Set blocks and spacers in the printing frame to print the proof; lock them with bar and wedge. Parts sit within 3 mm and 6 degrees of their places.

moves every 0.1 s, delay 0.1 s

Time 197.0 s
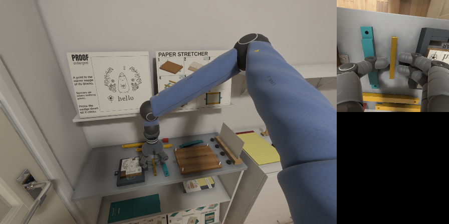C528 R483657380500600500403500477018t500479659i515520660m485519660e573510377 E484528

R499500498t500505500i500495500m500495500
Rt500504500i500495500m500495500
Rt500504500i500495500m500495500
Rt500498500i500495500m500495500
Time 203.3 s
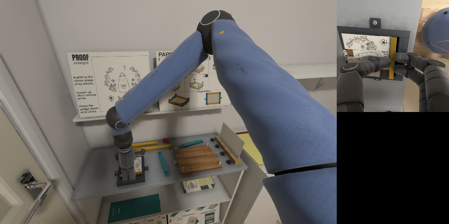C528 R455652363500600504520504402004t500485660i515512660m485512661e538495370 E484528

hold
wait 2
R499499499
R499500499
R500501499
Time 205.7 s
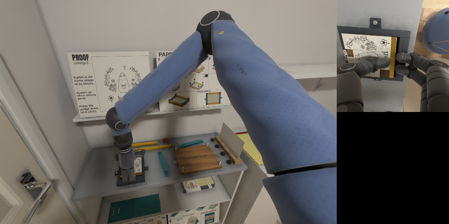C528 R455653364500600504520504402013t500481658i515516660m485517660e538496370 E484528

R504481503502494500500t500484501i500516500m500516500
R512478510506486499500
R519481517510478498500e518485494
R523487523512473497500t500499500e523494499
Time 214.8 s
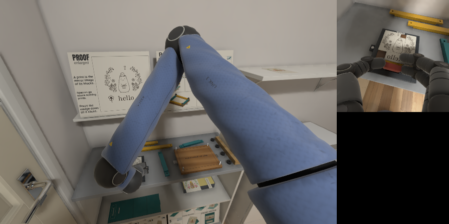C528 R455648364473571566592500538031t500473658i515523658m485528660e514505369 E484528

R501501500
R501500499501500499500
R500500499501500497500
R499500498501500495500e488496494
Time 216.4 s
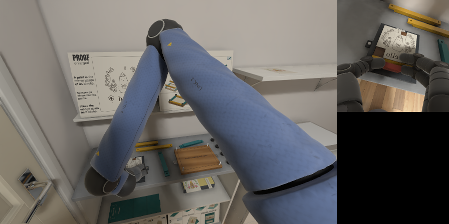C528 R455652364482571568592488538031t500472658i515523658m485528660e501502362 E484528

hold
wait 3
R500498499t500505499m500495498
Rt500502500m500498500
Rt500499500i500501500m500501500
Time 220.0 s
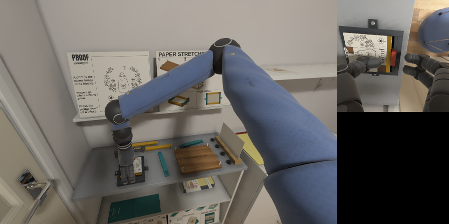C528 R456647361500600500521500402047t500464659i515534660m485534660e551513379 E484528

hold
R499500499t500501500i500499500m500499500
R499502499t500504500i500495500m500495500
hold
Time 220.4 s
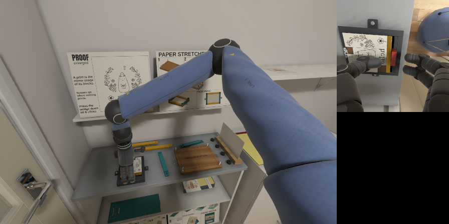C528 R456648361500600500521500402046t500465659i515533660m485533660e551514379 E484528

Rt500504500i500495500m500495500
Rt500505500i500496500m500495500
Ri500496500m500495500
Rt500504500i500496500m500495500
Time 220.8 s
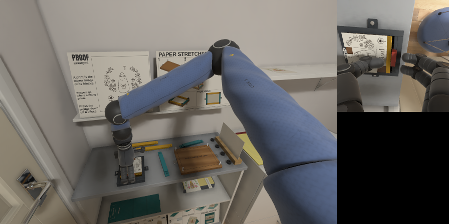C528 R456648361500600500521500402034t500471659i515527660m485527660e551514379 E484528

Rt500503500i500496500m500495500
Rt500503500i500496500m500495500
Rt500503500i500496500m500495500
Rt500503500i500496501m500495501
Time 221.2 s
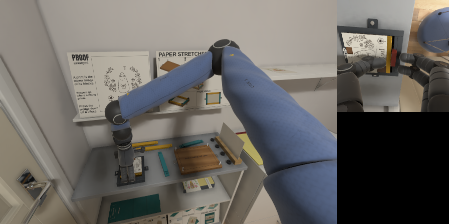C528 R456648361500600500521500402025t500474659i515523660m485521660e551514379 E484528

R500500499t500504500i500496501m500495501
R500501499t500504500i500495500m500495500
R499501499t500504500i500495500m500494500
R499501499t500504500i500495500m500494500
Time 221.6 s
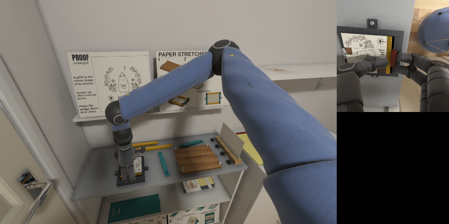C528 R456649361500600500521500402015t500479659i515518660m485515660e551514379 E484528

R500502499t500504500i500495500m500495500
R500502499t500504500i500495500m500494500
R499501499t500505500i500495500
R499501499t500505500i500495500
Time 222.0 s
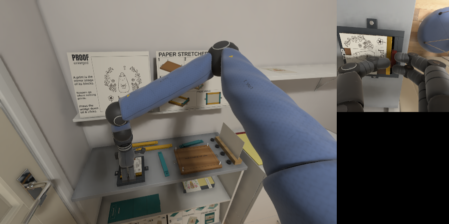C528 R456650361500600500521500402004t500483659i515512660m485509661e551515380 E484528

R500502498t500505500i500495500
R500502498t500505500i500497500
R500503499t500501499i500499500m500499500
R500504499t500503497i500498499m500497499
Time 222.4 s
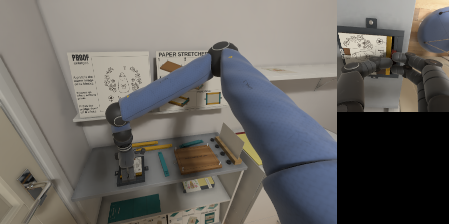C528 R456650361500600500521500402000t500488660i515507660m485506660e550516380 E484528

R500504499t500506495i500496498m500495498
R500505499t500508494i500495497m500494497
R500505499i500496498
R500505498t500508496m500496499
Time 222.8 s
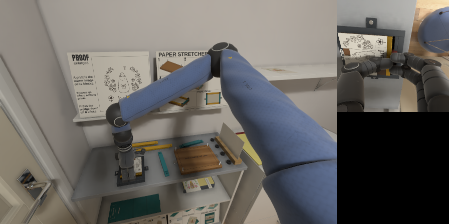C528 R455651362500600500521500402000t500489657i515503657m485502657e550516380 E484528

R500506497i500498500
R500506497
R501506498
hold
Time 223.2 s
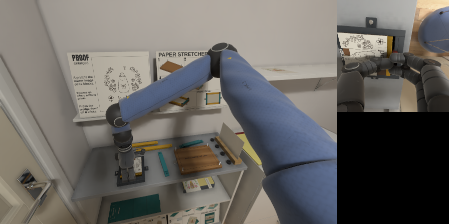C528 R455651362500600500521500402000t500490657i515503656m485501656e550517381 E484528

R499499499500500500500
R500499498
Ri500498500
Rt500507496i500497499m500496499
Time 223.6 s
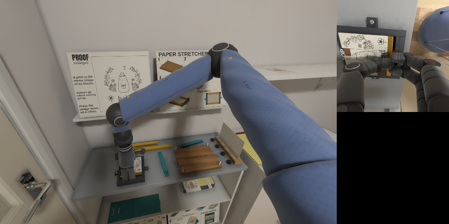C528 R455651362499600500521500402000t500491658i515503657m485502657e551517380 E484528

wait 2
R501494496
R501487496t500502501i500503504m500502504
R501476493t500484512i500518511m500523514
R500468490t500465517i500539519m500532516
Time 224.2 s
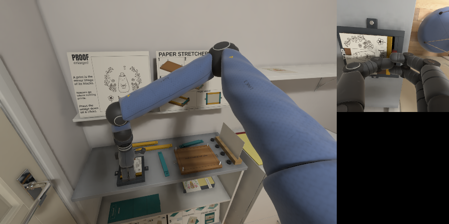C528 R456649361500600500521500402000t500491658i515503658m485502659e551515380 E484528

R502464480t500461515i500542516m500537513e505477491
R505465471m500530507e504476490
R505472471i500515503m500520504
R504482477i500506501
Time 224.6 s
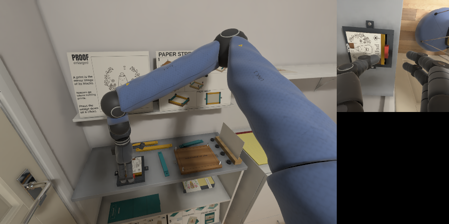C528 R457635354499600501521501402067t500453677i515545677m485540676e554505376 E484528

R502492487t500498499
hold
hold
hold
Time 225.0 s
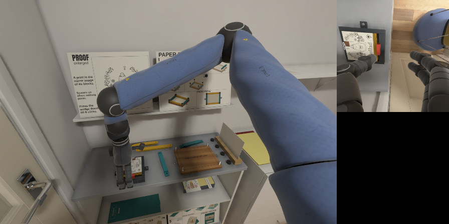C528 R459630348500600500521501402079t500448677i515550678m485550678e555502375 E484528

hold
hold
hold
R499499499
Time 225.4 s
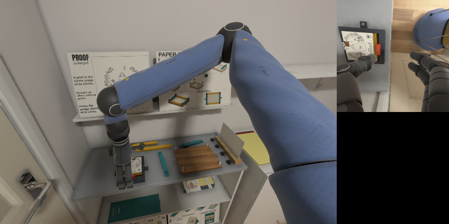C528 R459630348500600500521500402080t500448677i515550678m485550678e555502375 E484528

hold
hold
hold
hold
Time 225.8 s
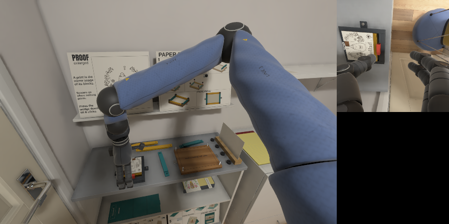C528 R458630348500600500521500402080t500448677i515550678m485550678e554502375 E484528

done
